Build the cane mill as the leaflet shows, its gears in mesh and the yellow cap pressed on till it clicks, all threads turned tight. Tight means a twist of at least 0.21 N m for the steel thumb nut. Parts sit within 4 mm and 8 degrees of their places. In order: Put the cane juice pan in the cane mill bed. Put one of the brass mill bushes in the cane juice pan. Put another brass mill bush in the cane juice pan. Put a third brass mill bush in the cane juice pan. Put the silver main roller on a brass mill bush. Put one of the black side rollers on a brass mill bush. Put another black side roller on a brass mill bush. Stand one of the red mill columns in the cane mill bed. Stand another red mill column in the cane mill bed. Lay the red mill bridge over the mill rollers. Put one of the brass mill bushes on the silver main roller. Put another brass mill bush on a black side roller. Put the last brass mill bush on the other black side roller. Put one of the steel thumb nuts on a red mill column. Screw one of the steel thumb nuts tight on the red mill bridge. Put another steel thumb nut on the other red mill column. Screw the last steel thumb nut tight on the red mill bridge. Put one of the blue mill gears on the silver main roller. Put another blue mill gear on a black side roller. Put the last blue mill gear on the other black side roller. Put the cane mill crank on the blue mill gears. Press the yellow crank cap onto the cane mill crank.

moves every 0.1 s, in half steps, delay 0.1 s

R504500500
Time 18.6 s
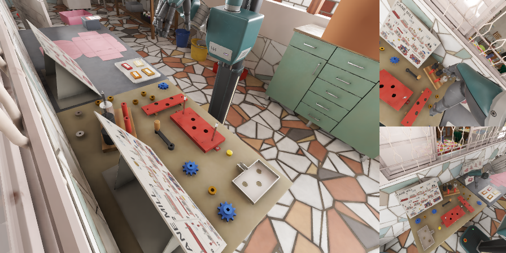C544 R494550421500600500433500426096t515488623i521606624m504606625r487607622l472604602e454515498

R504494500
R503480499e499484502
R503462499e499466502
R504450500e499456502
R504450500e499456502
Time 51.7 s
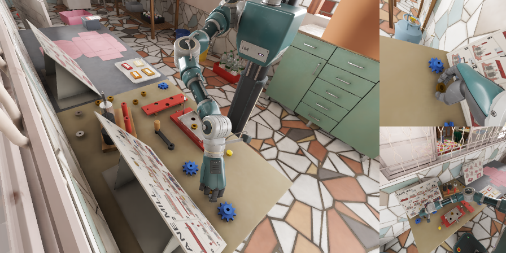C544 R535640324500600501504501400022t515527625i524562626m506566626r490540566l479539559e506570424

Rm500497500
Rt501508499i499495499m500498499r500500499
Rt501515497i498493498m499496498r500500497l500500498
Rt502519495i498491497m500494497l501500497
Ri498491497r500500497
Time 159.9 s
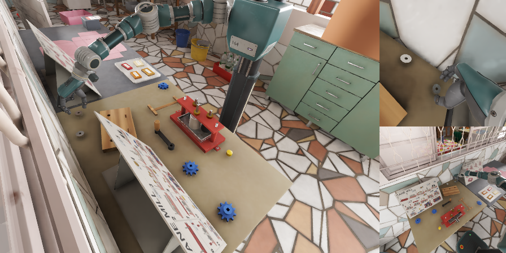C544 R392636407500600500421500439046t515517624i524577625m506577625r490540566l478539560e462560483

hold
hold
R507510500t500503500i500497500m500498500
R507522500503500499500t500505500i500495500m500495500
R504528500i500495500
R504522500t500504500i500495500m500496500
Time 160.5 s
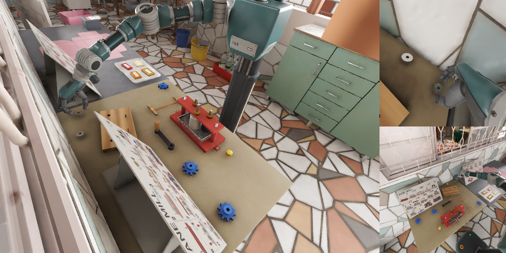C544 R393639407500600501421501439039t515520624i524574625m506574625r490540566l478539560e463562481

R506514502t500503500i500495500m500496500
Rt500503500i500495500m500496500
R503498502t500503500i500495500m500496500
Rt500504500i500495500m500496500
Rt500504500i500495500m500496500
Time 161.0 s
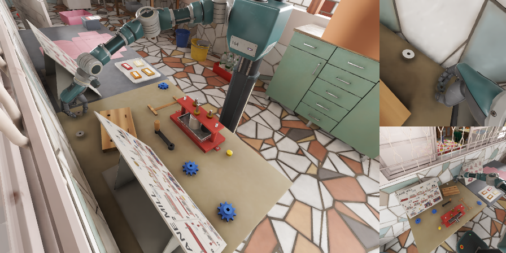C544 R392641407500600501421501439028t515524624i524566625m506568625r490540566l478539560e463563481

Rt500504500i500494500m500496500
Rt500499500i500499500m500495500
Rt500506499i499497499m500498499r500500499l500500499
Rt501514497i499494498m500496498r500500497l501500497
Rt502518495i499493497m500495497
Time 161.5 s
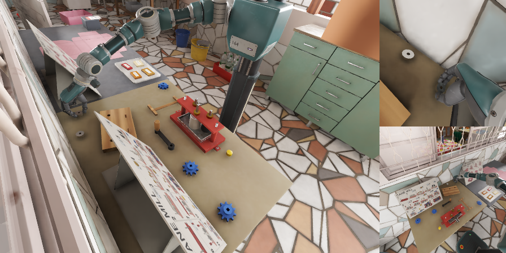C544 R392641407500600501421501439023t515525624i524563626m506564625r490540565l478539559e463563481

Rr500500497
Rt502517495i498491497m499492497r500500497l501500498
Ri498490498m499491497l501500498
R503496502r500500497l500500498
Rr500500497l500500498
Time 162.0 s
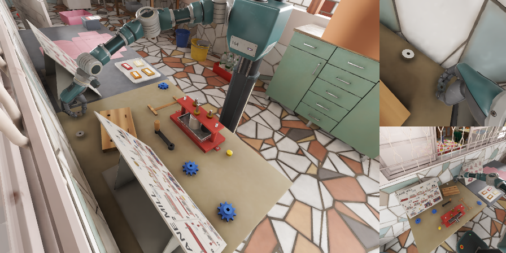C544 R392642407500600501421501439021t515528624i524563626m506565625r490540561l479539555e463563481

Rt502517495i499490497l500500498
R506496502t502518495m500491497r500501498l500501498
Rl500501498
R506484502i498489497r500501499
R511464502500496500500
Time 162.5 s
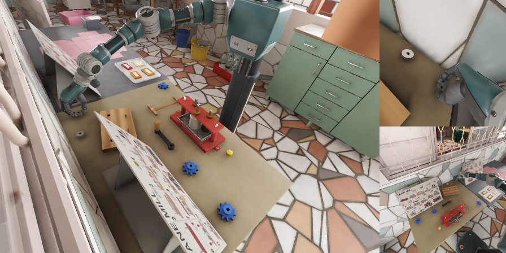C544 R392641408500600501421501439021t515528624i525562626m506565625r490540558l479540552e463563481

R531452503499480502500r499501499l500501499
R569454507499454502500e482466572
R602462511500432500500
R620464513500418500500i498490496r500502499
R626466512500412500500
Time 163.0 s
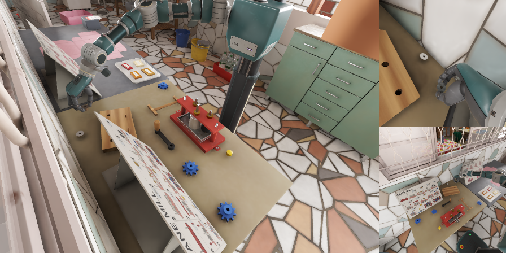C544 R407631409499600501447500415020t515528624i524562626m506564625r490541557l478541551e459556500

R628466512501412498500
R628466512501410498500
R628466512499410497500e502504523
R627466511499410497500e500500504
R627466511501410498500e500502496
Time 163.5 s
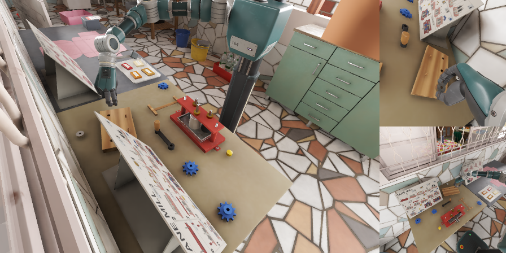C544 R439623412499600500523501403020t515528624i524562625m506564625r490543556l478541551e459556509

R628466512501410498500e499504483
R628466512501410498500e499500473
R628468512501410498500e498498466
R628468512502412497500e498494451
R628466512502412497500
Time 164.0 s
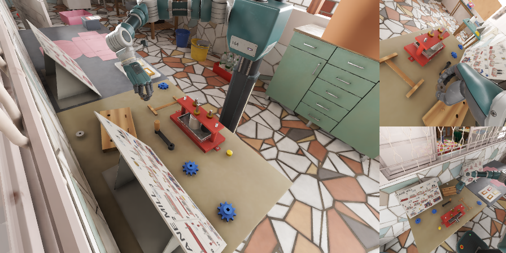C544 R471614415499600500586501448020t515528624i524562625m506564625r490543556l478541551e459555503

R628466512501410498500
R626468512503412499500
R621470512503414499500e510494418
R602484509503428499500e512492427
R572504506501450498500
